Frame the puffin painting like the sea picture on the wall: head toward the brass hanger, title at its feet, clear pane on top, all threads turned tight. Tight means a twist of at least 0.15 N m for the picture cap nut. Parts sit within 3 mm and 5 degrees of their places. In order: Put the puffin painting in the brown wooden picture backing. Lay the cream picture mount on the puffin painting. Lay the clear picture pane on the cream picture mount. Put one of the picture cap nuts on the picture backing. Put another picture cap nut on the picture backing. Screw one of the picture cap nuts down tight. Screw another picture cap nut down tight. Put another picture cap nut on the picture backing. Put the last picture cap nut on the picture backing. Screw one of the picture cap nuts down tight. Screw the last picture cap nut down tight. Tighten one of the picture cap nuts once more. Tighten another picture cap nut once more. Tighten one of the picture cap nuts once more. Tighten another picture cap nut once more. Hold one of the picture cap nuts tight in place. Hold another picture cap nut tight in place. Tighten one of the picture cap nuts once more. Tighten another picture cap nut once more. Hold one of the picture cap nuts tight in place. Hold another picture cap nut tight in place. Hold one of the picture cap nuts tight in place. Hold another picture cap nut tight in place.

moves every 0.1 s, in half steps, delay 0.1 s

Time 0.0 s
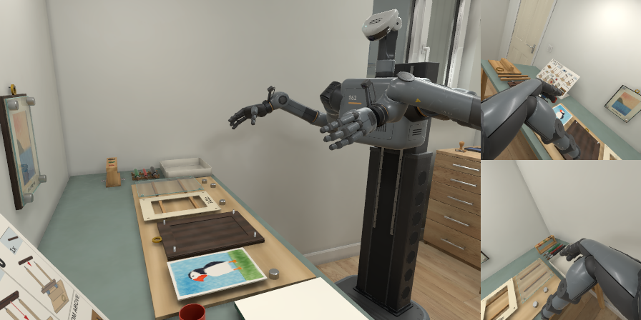C514 R506544604455556430417503555096t517487622i529606624m506607625r482607621e625552654 L560532453410541515519506598096t517513622i529394624m506393625r482393621e686531432

hold
R500496500 L500496500
R500484500e500484500 L500484500e500484500
R500468500e501466498 L500468500e500466500
R500456500e500456500 L500456500e500456500
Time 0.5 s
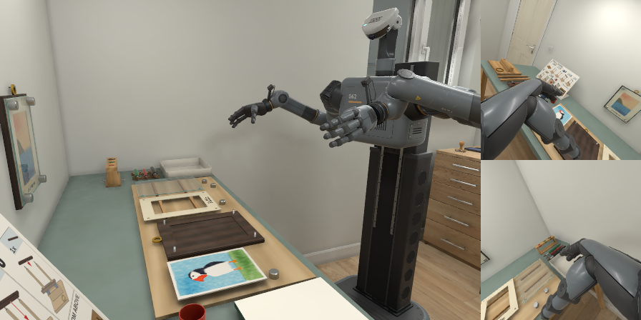C514 R506541604455556430417503555096t517487622i529606624m506607625r482607621e625551654 L560529453410541515519506598096t517513622i529394624m506393625r482393621e686530432

R502448501e497454503 L502448501e498454499
R500450500e497456503 L500450500e498456499
R500456500e499458502 L500456500e500456500
R500462500e500460500 L500462500e500460500
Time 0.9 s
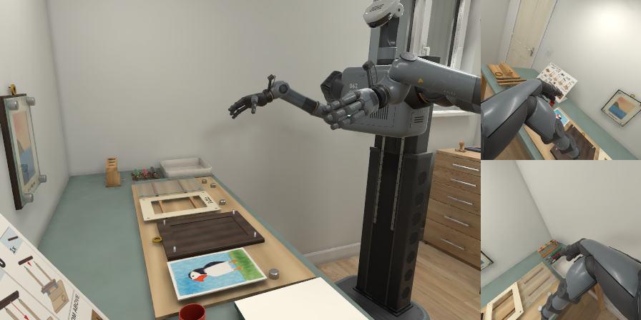C514 R506530604455556430417503555096t517487622i529606624m506607625r482607621e624541655 L560518453410541515519506598096t517513622i529394624m506393625r482393621e685520432

R500462500e500462500 L500462500e500462500
R500460500e500462500 L500460500e500462500
R500462500e501462498 L500462500e500462500
R500470500e504464495 L500470500e504464501
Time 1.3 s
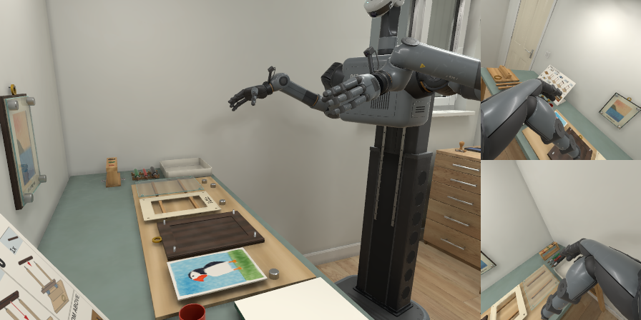C514 R506523604455556430417503555096t517487622i529606624m506607625r482607621e624532655 L560511453410541515519506598096t517513622i529394624m506393625r482393621e685511432

R500482500e506474496 L500484500e504474501
Le502490501
hold
hold
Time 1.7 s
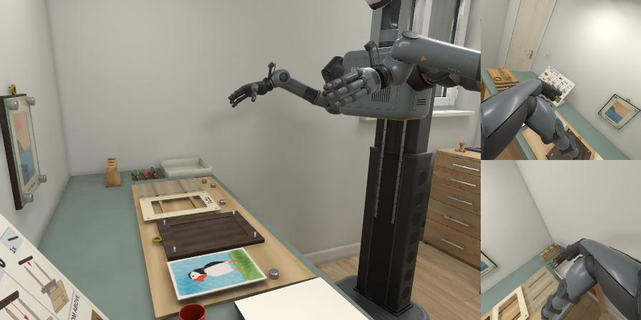C514 R506519604455556430417503555096t517487622i529606624m506607625r482607621e625527654 L560507453410541515519506598096t517513622i529394624m506393625r482393621e686505432

hold
hold
B503500499
B513500496
B525500491
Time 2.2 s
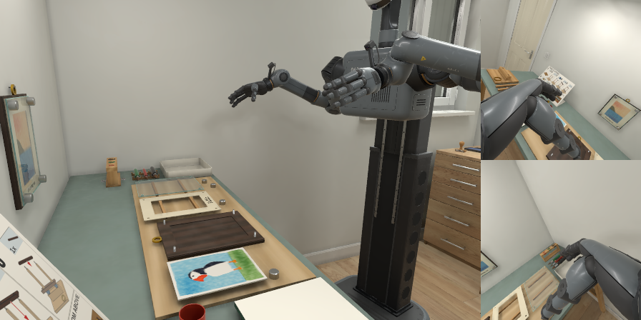C514 R506519604455556430417503555096t517487622i529606624m506607625r482607621e624527654 L560507453410541515519506598096t517513622i529394624m506393625r482393621e685505432

R491504494 B537499486
B546499482
B554499480
B560499480
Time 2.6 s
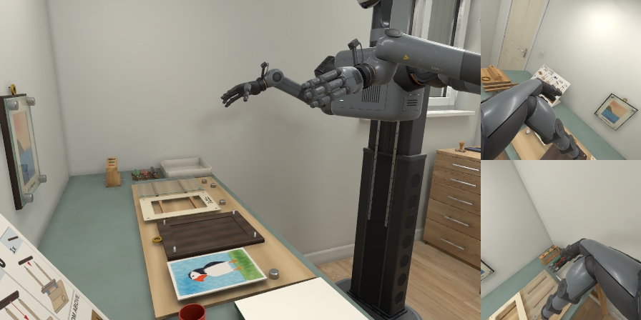C514 R495518602452556432419503559096t517487622i529606624m506607625r482607621e616527647 L543506448411541518522506597096t517513622i529394624m506393625r482393621e668505422

B562499478
B562499478
B560499478
B556499480
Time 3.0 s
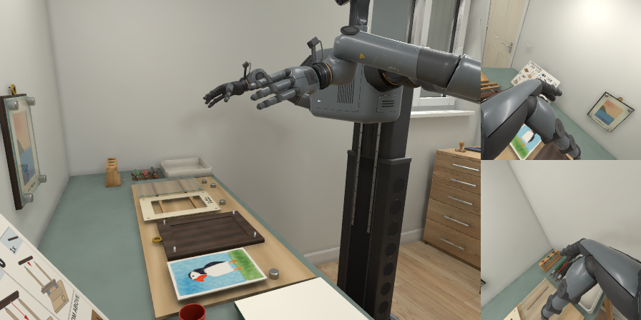C514 R475519598448556435423503564096t517487622i529606624m506607625r482607621e598527635 L513507441412541524529506596096t517513622i529394624m506393625r482393621e636505407

B549499483
B539499487
B528499491
B516500495
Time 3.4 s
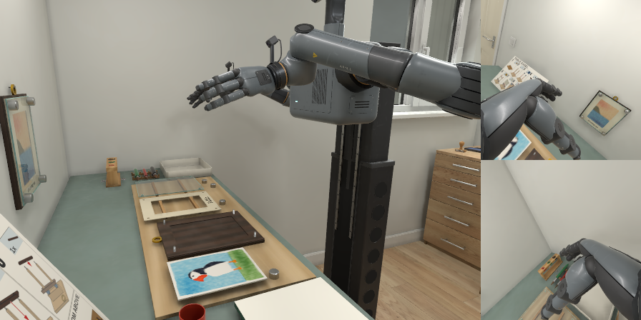C514 R458519595445556438427503568096t517487622i529606624m506607625r482607621e584527626 L487507437414542529534506594096t517513622i529394624m506393625r482393621e609505397

hold
hold
hold
hold
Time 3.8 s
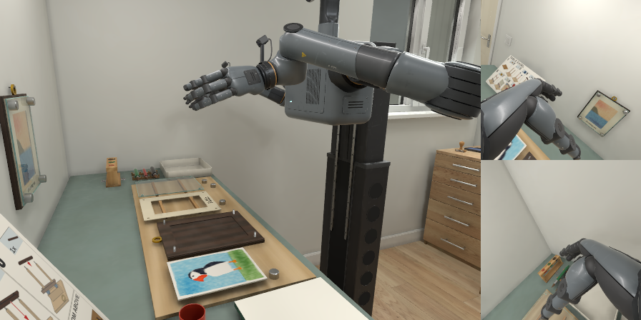C514 R455519595444556439427503569096t517487622i529606624m506607625r482607621e581527624 L483507437414541529535506594096t517513622i529394624m506393625r482393621e604505395

hold
hold
Lm500504500
Lm500524498r501516502
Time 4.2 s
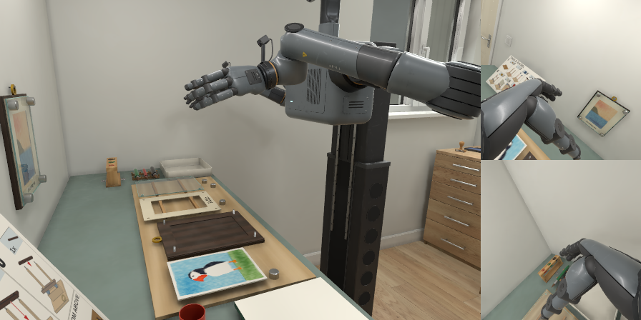C514 R455519595444556439427503569096t517487622i529606624m506607625r482607621e581527624 L483507437414542529535506594096t517513622i529394624m506393625r482393621e604505395

Lm500550481r504543493
Li500501500m500555457r505562466
Lm500535457r503547449
Lm500513474r501522458
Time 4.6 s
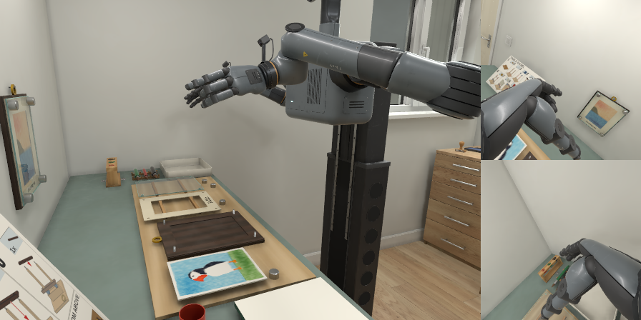C514 R456519595444556439427503569096t517487622i529606624m506607625r482607621e581527624 L484507437414541529535506594077t517513622i529394624m506443605r486438612e604505395

Lm500503492
Lm500501495r500501493
Lr500500495
Rm500496500
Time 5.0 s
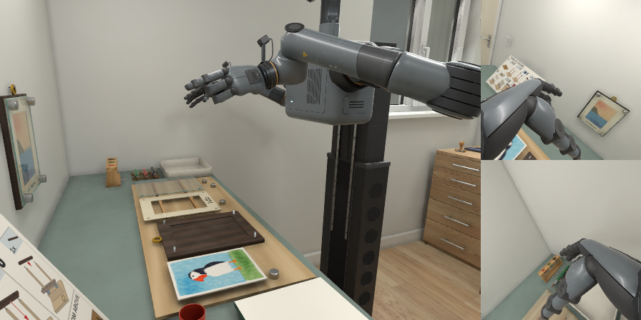C514 R456519595444556439427503569096t517487622i529606624m506607625r482607621e581527624 L484507437414541529535506594071t517513622i529395624m506456578r487460570e604505395

Rm500476498r501485501
Rm500450481r504457493
Ri500499500m500445457r505438466
Rm500465457r503452449
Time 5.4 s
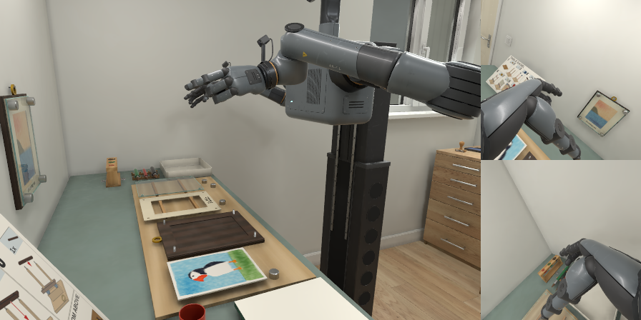C514 R456519595444556439427503569089t517487622i529606624m506580621r484588622e581527624 L484507437414541529535506594071t517513622i529395624m506456575r487460566e604505395

Rm500487474r501478458
Rm500497492r500496480
Rm500499495r500499493
Rr500500496
